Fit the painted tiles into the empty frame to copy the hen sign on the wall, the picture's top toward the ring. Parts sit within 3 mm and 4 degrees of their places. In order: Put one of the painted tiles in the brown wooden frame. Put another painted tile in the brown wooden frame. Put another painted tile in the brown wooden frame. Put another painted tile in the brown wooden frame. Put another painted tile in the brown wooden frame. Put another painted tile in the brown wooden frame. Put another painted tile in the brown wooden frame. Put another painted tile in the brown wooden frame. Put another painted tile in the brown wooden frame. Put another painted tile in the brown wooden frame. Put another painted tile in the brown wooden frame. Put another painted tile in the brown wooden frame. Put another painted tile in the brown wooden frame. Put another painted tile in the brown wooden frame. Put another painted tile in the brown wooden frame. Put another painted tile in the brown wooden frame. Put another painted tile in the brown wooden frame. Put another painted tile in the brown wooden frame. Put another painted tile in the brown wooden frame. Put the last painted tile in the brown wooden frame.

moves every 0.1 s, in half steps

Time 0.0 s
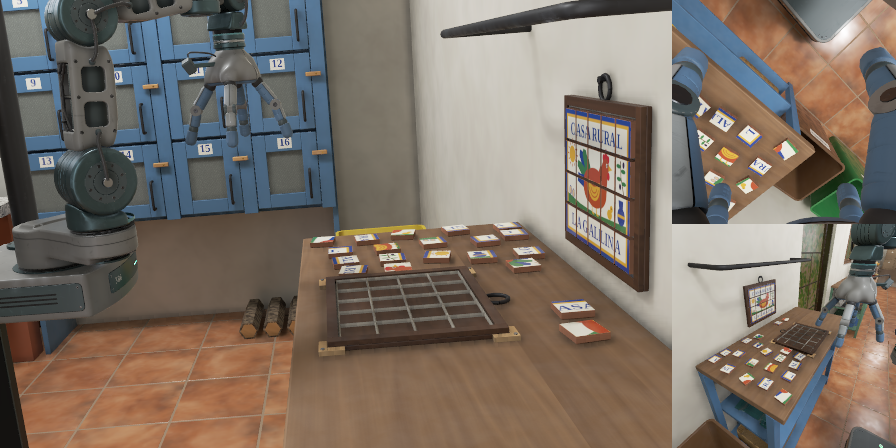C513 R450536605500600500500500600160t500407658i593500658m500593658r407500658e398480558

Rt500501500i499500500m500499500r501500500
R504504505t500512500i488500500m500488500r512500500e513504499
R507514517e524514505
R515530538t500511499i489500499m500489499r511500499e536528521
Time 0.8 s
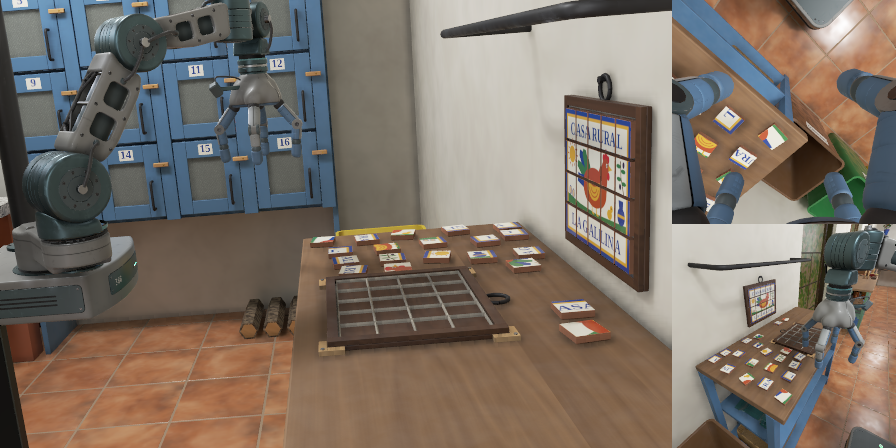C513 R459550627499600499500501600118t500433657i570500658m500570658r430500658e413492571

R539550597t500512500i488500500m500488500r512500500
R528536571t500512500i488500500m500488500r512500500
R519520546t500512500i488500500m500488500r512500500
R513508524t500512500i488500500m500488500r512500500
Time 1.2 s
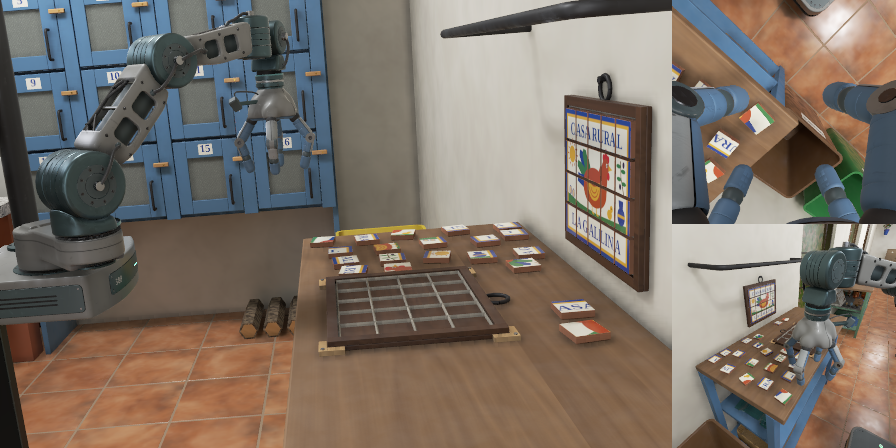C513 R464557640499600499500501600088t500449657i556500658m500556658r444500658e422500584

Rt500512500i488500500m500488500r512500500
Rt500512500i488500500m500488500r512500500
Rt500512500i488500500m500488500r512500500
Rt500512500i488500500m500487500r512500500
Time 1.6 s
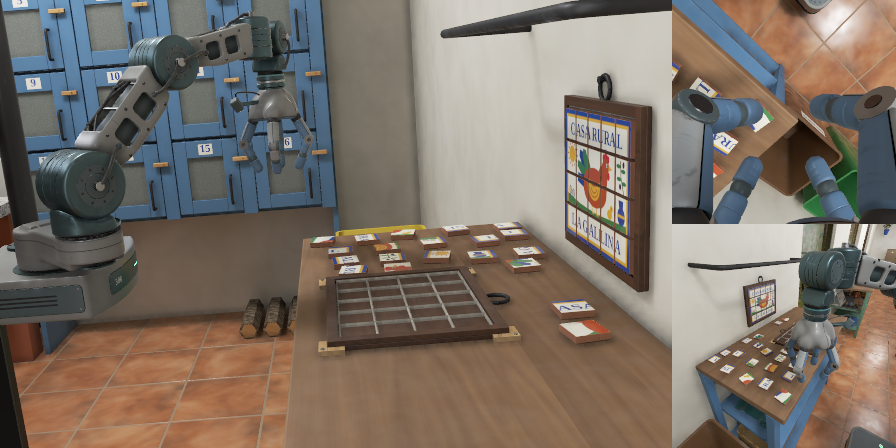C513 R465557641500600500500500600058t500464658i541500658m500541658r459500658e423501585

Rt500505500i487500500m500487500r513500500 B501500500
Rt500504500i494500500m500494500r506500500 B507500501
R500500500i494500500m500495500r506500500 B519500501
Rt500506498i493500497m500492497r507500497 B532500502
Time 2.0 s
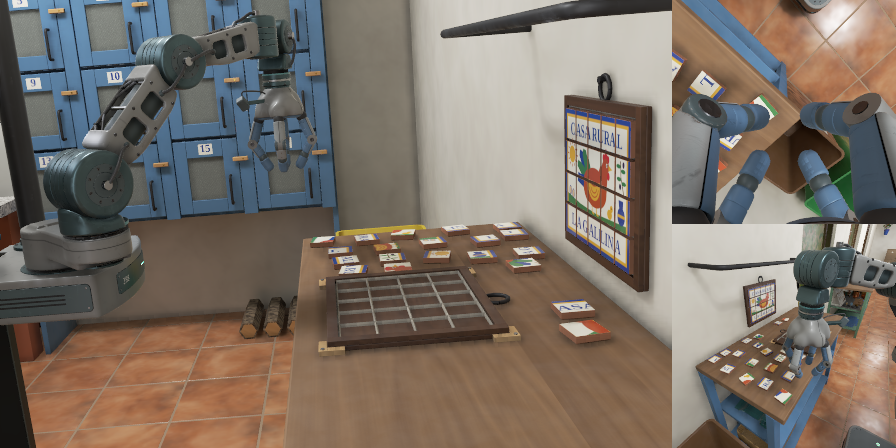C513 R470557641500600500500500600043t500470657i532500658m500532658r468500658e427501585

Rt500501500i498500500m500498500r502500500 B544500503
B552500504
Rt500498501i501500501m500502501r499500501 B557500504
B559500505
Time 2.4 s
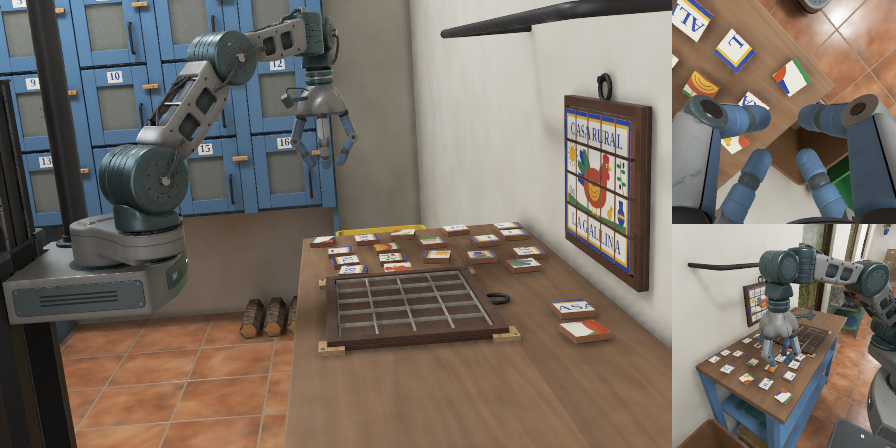C513 R494557642500600500499500600040t500471657i530500657m500530657r470500657e449501586

B558500505
B553500504
B545500503
B535500503
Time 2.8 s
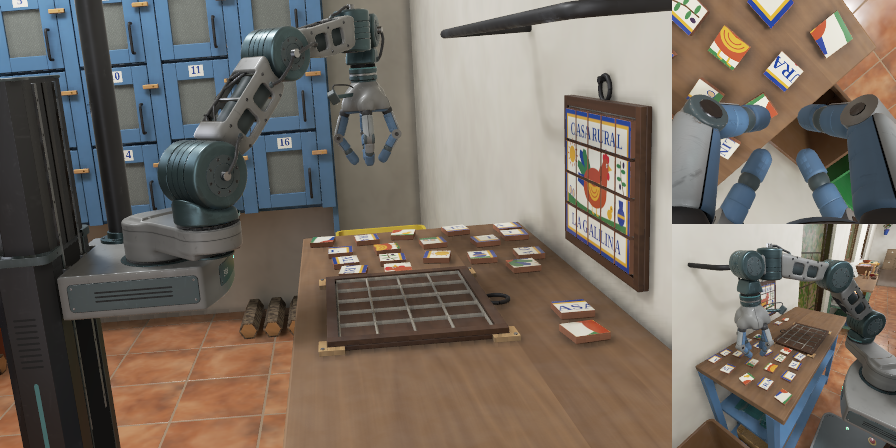C513 R515557644500600500498500600041t500470657i530500657m500530657r470500657e473501587

B522500502
B509500501
hold
hold
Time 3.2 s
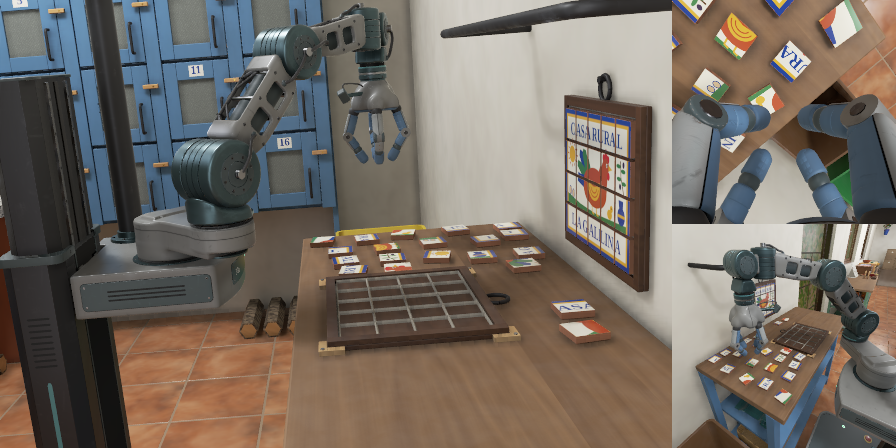C513 R519557645500600500497500600041t500470657i530500657m500530657r470500657e478501587

hold
hold
hold
hold
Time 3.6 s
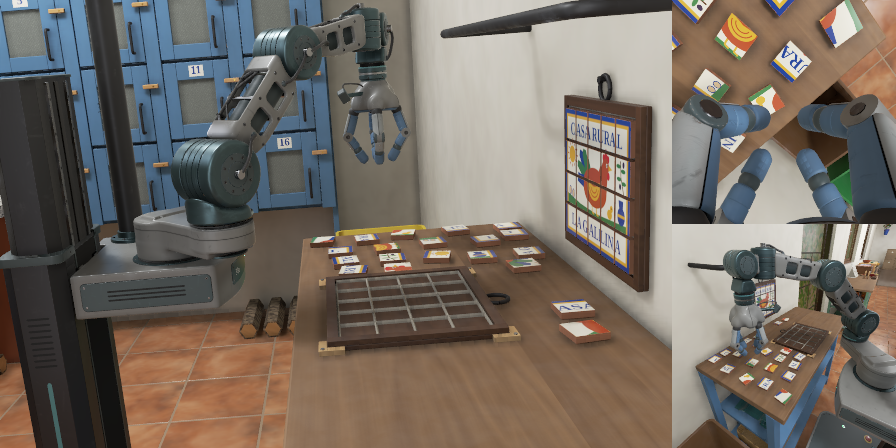C513 R519557644500600500497500600041t500470657i530500657m500530657r470500657e478501587

R500500500500498500500
R503500500500492500500
R506502499500482500500
R510512500500464500500
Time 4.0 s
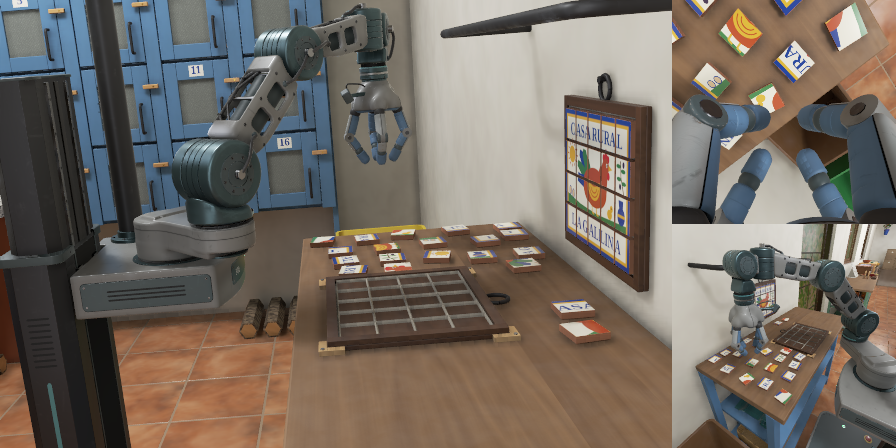C513 R519558644500600500487500599041t500470657i530500657m500530657r470500657e479501587

R514524500500448500500
R521538498500430500500
R526550499500416500500
R528560498500410500500
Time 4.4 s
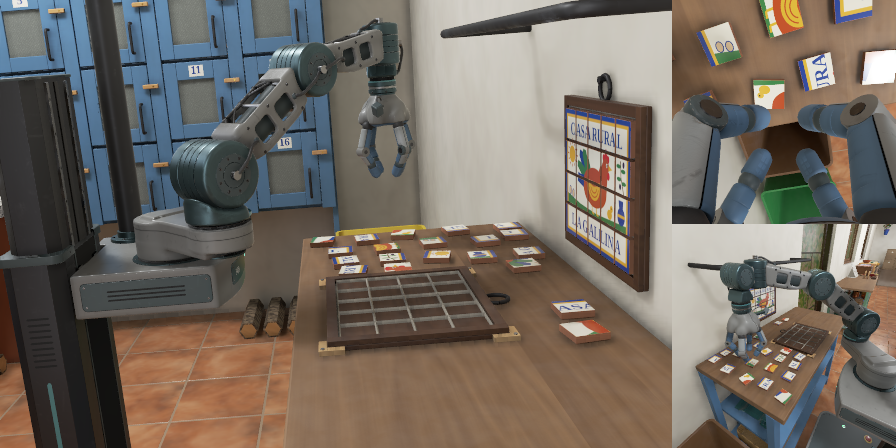C513 R524566644500600500437500578041t500470657i530500657m500530657r470500657e485509589

R527566500500410500500
R524570497500418500500
R520570500500430500500
R516568499500448500500
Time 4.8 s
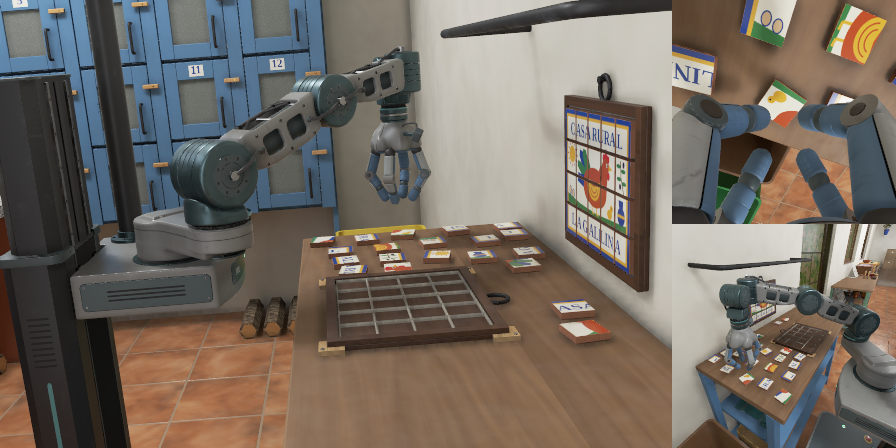C513 R529581644500600500405500531041t500470657i530500657m500530657r470500657e493523592

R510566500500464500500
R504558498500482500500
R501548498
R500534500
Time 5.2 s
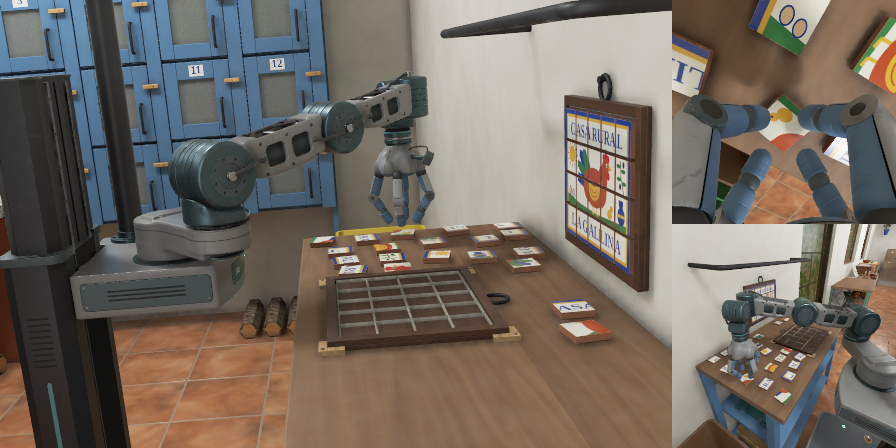C513 R530593644500600499402500519041t500470657i530500657m500530657r470500657e495536593

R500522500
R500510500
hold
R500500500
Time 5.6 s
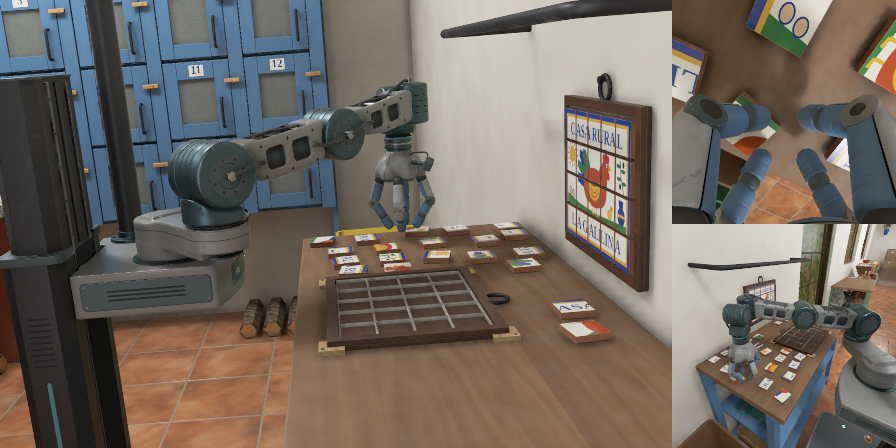C513 R530595644500600500402500520041t500470657i530500657m500530657r470500657e495539593

hold
hold
R497496498
R493492493500502500500
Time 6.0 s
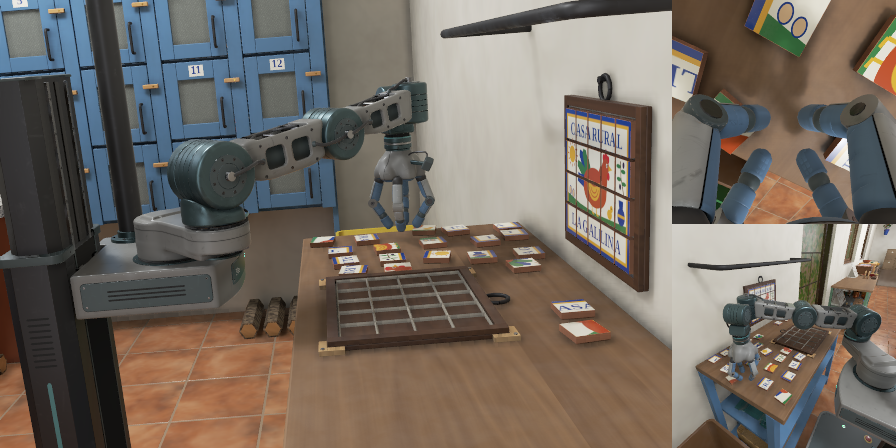C513 R530595644500600500402500520041t500470657i530500657m500530657r470500657e495539592

R481486479502506501500
R465482463502512501500
R446482442500520500500e434480448
R429484424500526500500
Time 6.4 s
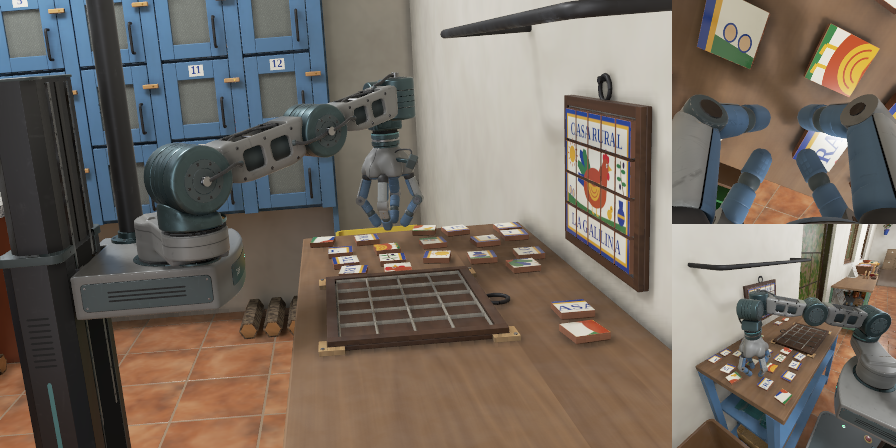C513 R521591634501600500405500531041t500470657i530500657m500530657r470500657e487536585

R416488411499532502500
R412494407499538502500
R417500413498542503500
R445500443499530504500
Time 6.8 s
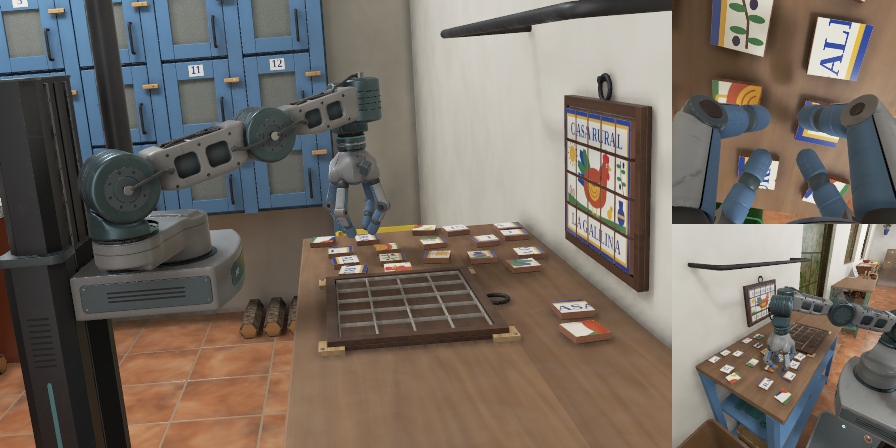C513 R505590617502600501415501553041t500470657i530500657m500530657r470500657e465535574

R479502478
hold
R501502498498500503500
hold
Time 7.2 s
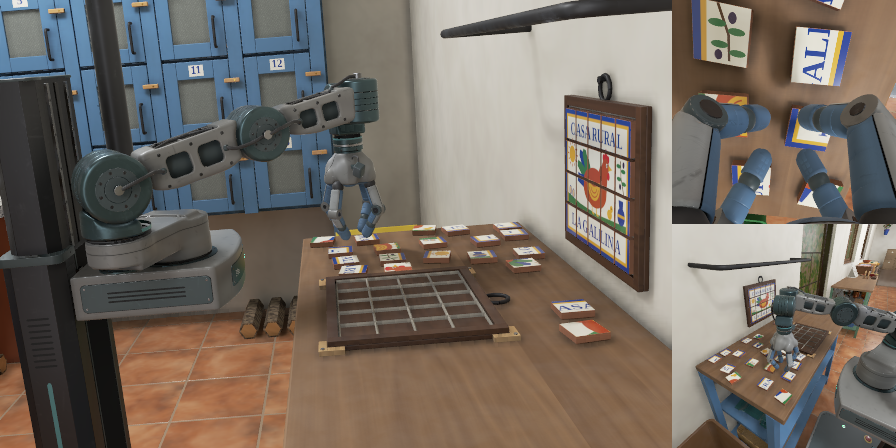C513 R503590615500600500418500557041t500470657i530500657m500530657r470500657e462534573

hold
R498498499
R498494499
R500492500
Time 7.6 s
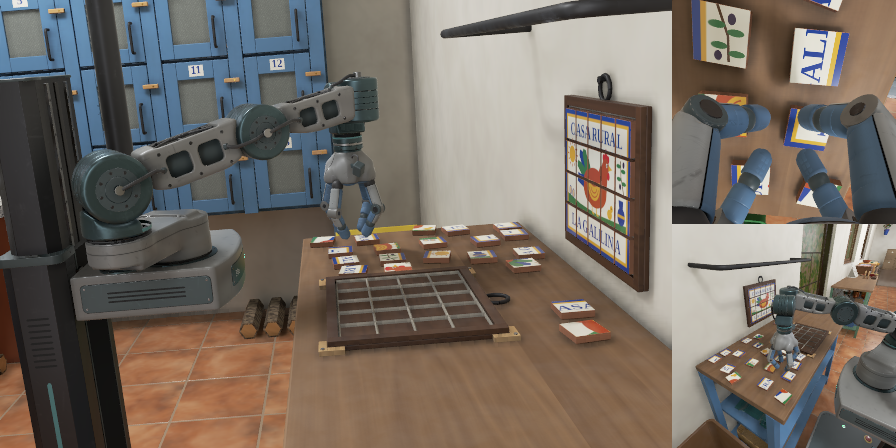C513 R502589614500600500418500557041t500470657i530500657m500530657r470500657e462533573

R500490500
R500490500
R500490500
hold
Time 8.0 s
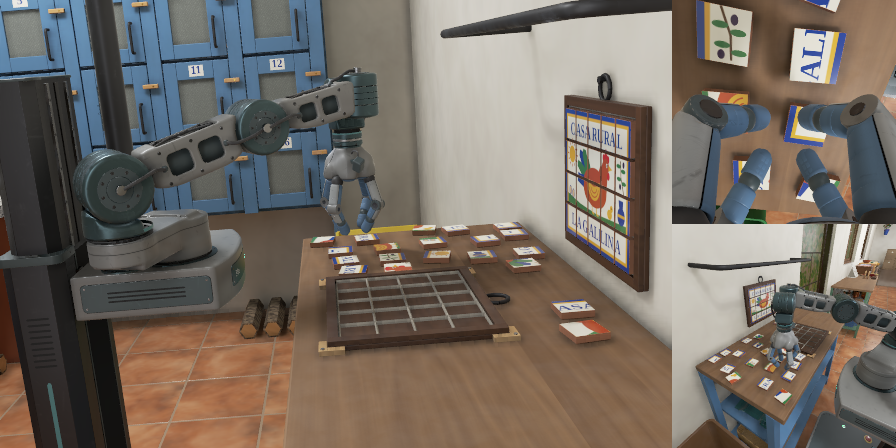C513 R502587614499600500418500557041t500470657i530500657m500530657r470500657e462531572

hold
R500498500
hold
R500500500
hold
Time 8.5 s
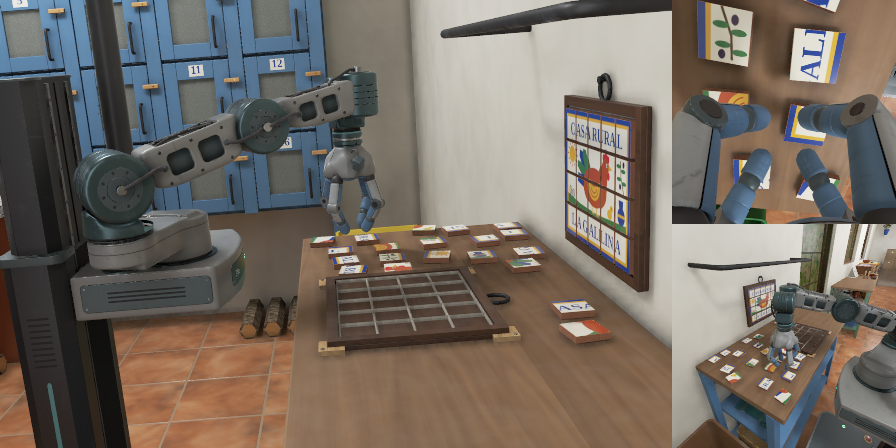C513 R502587614499600500418500557041t500470657i530500657m500530657r470500657e462531572

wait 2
R502498501
R503494500500502500500
R507486497
R510478497499502502500
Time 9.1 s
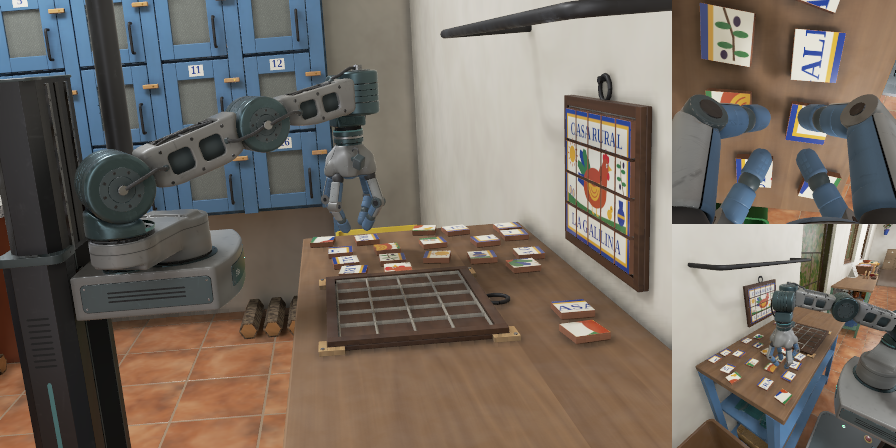C513 R503586614499600500419500558041t500470657i530500657m500530657r470500657e463529572

R514470498499504502500
R520464497500504503500
R521458495500504503500
R522452496500506503500
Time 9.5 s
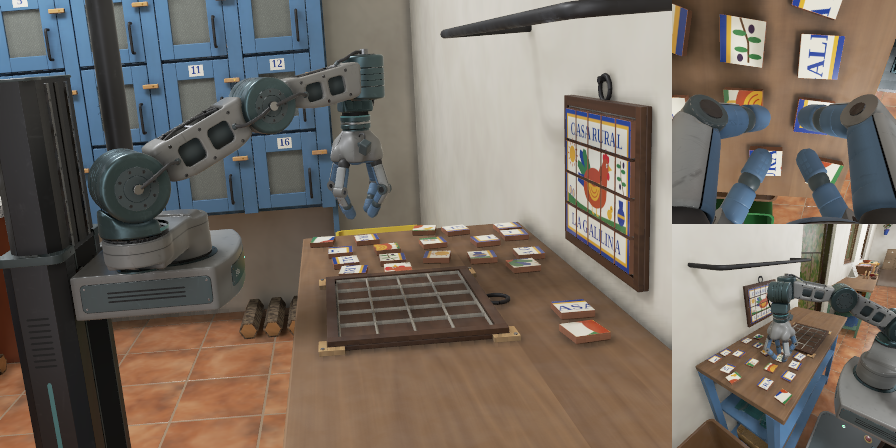C513 R507578614497600500420498560041t500470657i530500657m500530657r470500657e467521570

R521446498500508503500
R522442501500508503500
R520442502500508503500
R518442503500508503500
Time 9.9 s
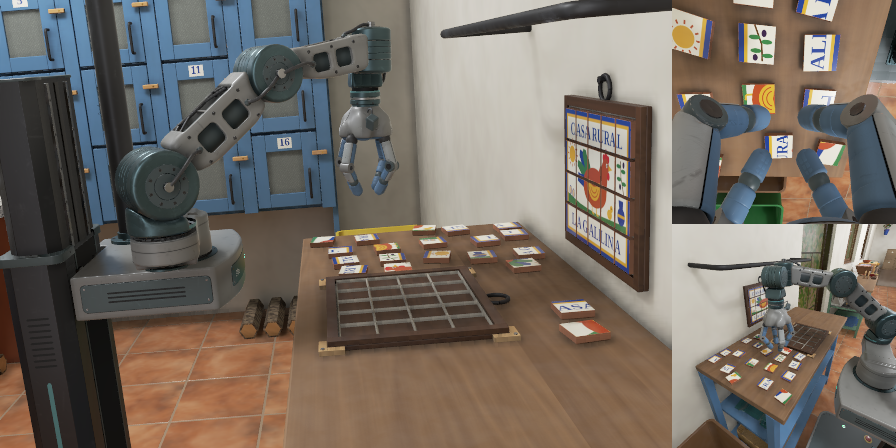C513 R511566613495600500424496565041t500470657i530500657m500530657r470500657e471507568

R514442505499508502500
R507444507499508502500
R502450511500510503500
R493462517501510506500
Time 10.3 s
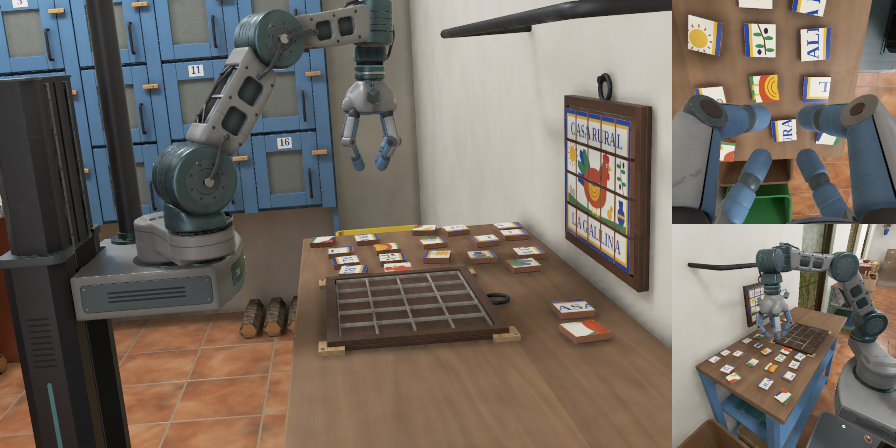C513 R513555615493600501429494570041t500470657i530500657m500530657r470500657e472494567

R482482529504506508500e484450508
R471508541507500510500e477460511
R466534540510498510500e479470512
R472554536510496507500e482482512
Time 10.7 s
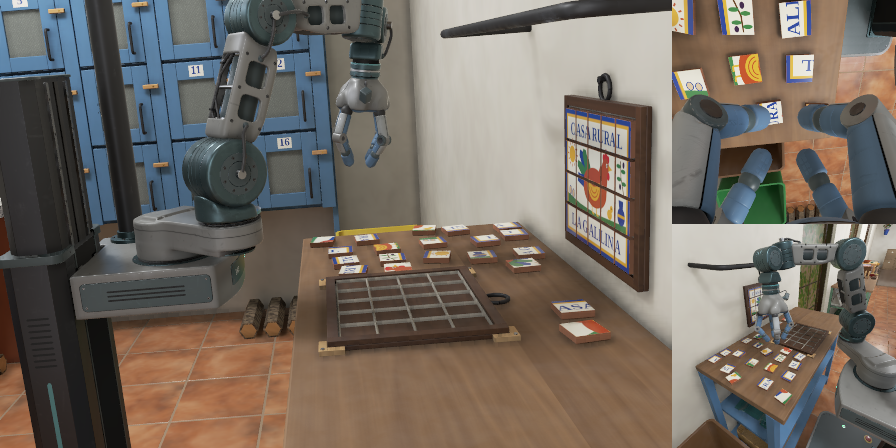C513 R507556623486599506431486571041t500470657i530500657m500530657r470500657e469485570

R477562525508494503500e481486509
R481564513507492497500e480486508
R486566500503492492500e478488506
R489562487498492489500e478492506
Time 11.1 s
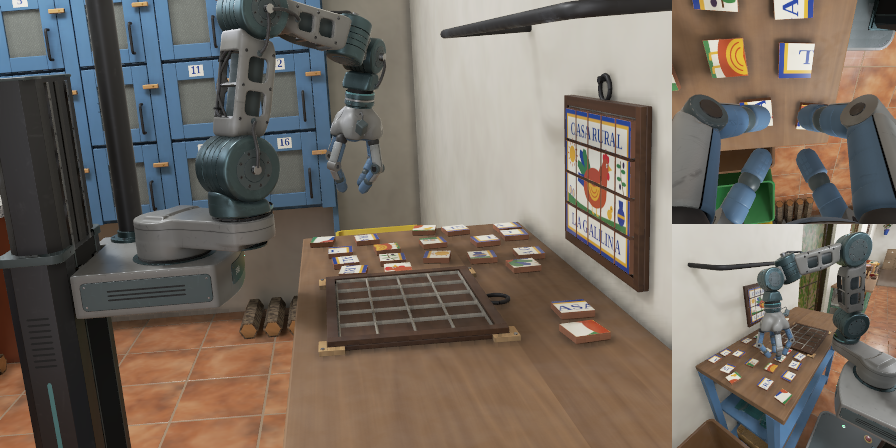C513 R503570626485598510427483566041t500470657i530500657m500530657r470500657e465482572

R494558478497492488500e479494505
R495552472495492487500e479494505
R497546470492490487500e482496504
R498538469491490489500e485498504
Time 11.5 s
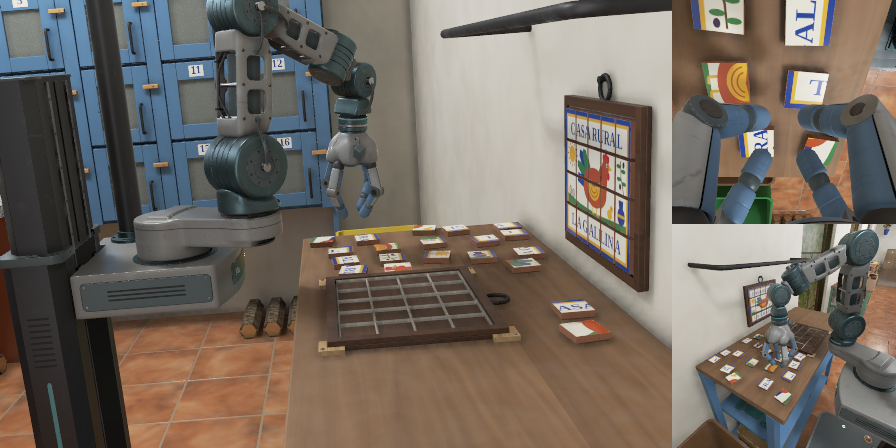C513 R502582620493600506422491562041t500470657i530500657m500530657r470500657e462481573

R499530470493492490500e488498503
R497522476494494491500
R497514483495496494500
R499508492495498497500
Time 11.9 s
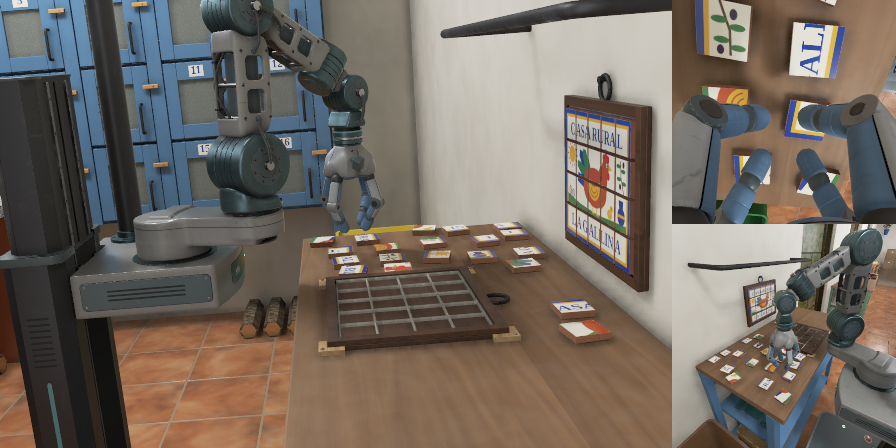C513 R502587615499600501419499558041t500470657i530500657m500530657r470500657e460481573

hold
hold
hold
R498500496
R493500493500502500500
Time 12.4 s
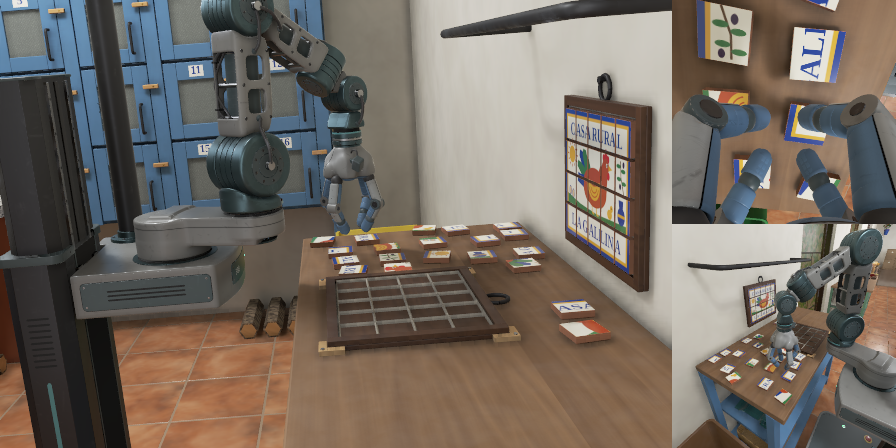C513 R502587614500600500418500558041t500470657i530500657m500530657r470500657e460481573

R479500478500508500500
R465500460500516500500e472500453
R445500436500526500500e459502424
R428500419500532500500e444502403
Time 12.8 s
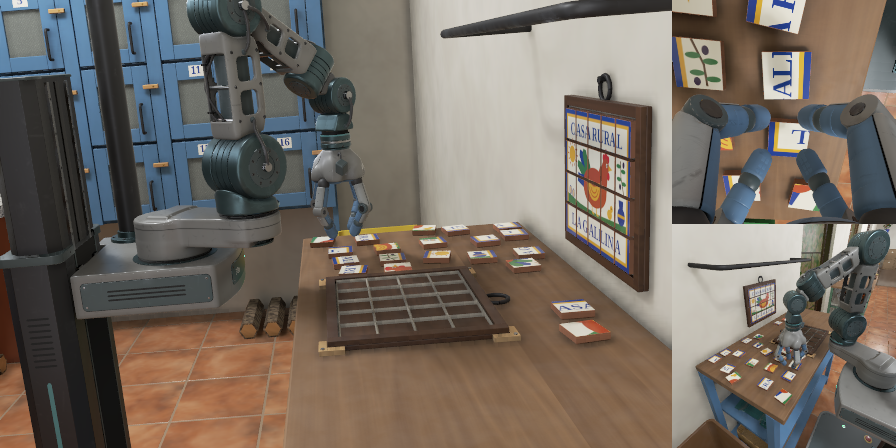C513 R495587606500600500426500567041t500470657i530500657m500530657r470500657e454481563

R415500409500538500500e430504396
R412504407502540501500e421502404
R420512416500536503500e424498428
R432520429500530503500e432498461
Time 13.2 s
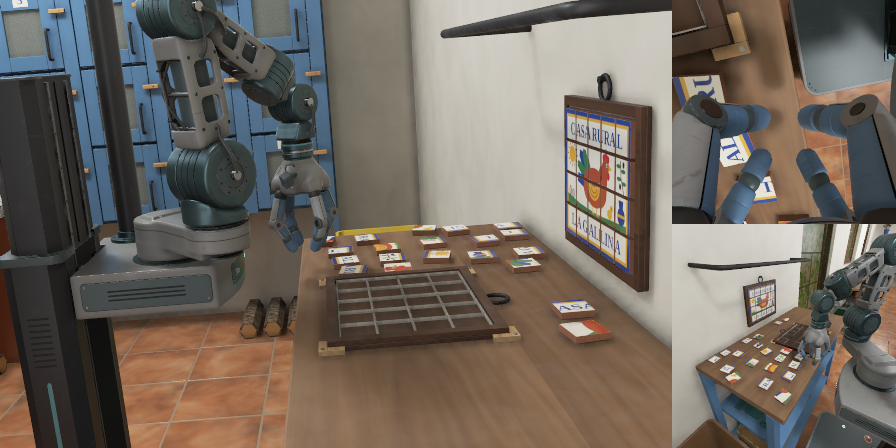C513 R479588589501600500444501583041t500470657i530500657m500530657r470500657e438481544

R455526453499520502500e452498488
R471528472499512502500e475498507
R488524486e493498513
R498516496e502500511
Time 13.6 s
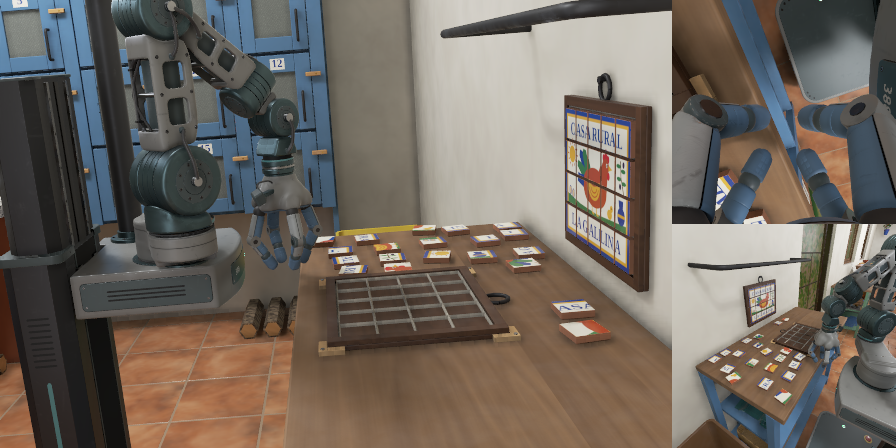C513 R470594580501600499456501590041t500470657i530500657m500530657r470500657e431481543

R500508500
hold
hold
hold
R503496502502502501500
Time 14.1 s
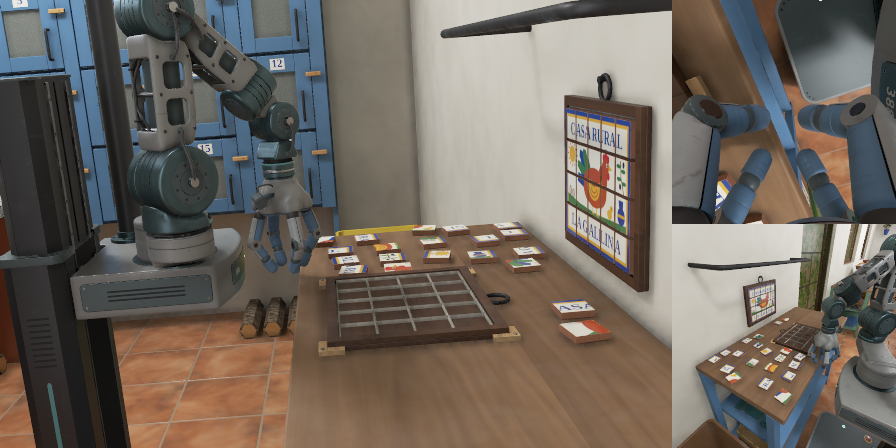C513 R470595580500600500456501590041t500470657i530500657m500530657r470500657e431481544

R508492506
R519486518500504500500e507500515
R536482536500508500500e521502525
R556482555500512500500
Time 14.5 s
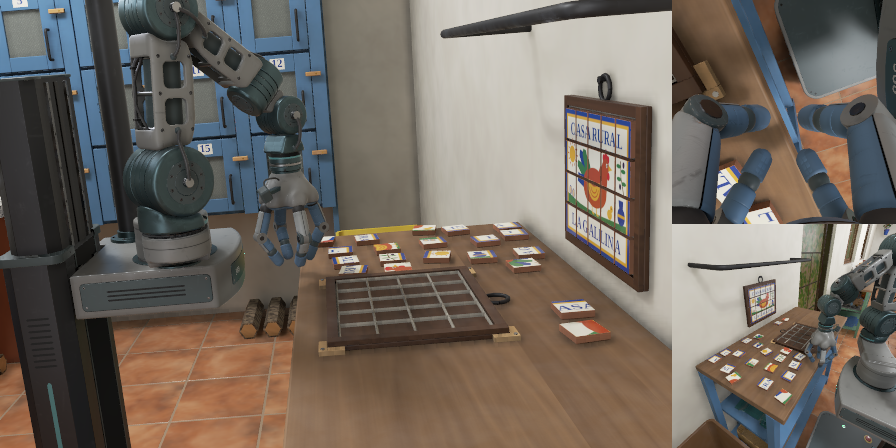C513 R473593583500600500458500591041t500470657i530500657m500530657r470500657e433481546

R575486571500514500500
R587492584500518500500
R591496592500522500500
R593498594501526498500
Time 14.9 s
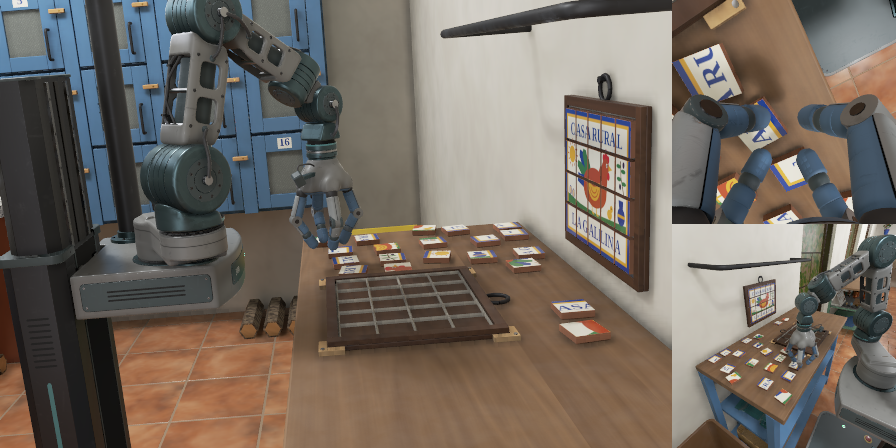C513 R492590601499600500471500596041t500470657i530500657m500530657r470500657e450484559

R594500592501530498500
R592500591501532498500
R594500592500532497500
R594500592500530497500
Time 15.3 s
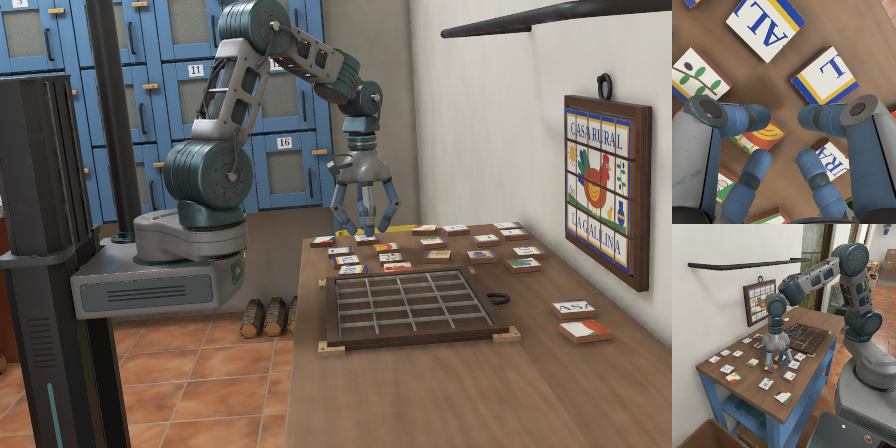C513 R512590621499600499494501600041t500470657i530500657m500530657r470500657e468491575

R594500592501528498500
R594502592501524498500
R592504588502520497500
R579508579502516497500
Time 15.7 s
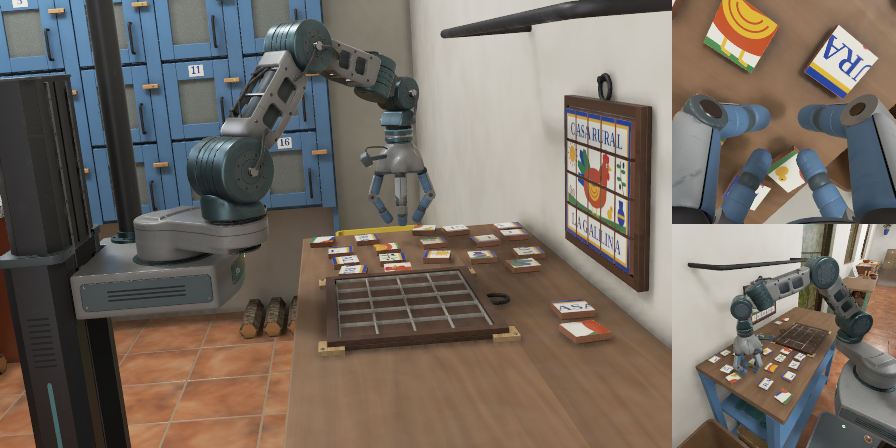C513 R532590640499600500512501599041t500470657i530500657m500530657r470500657e485500592

R565512564501514498500
R546516543501510498500
R529518525
R512514511
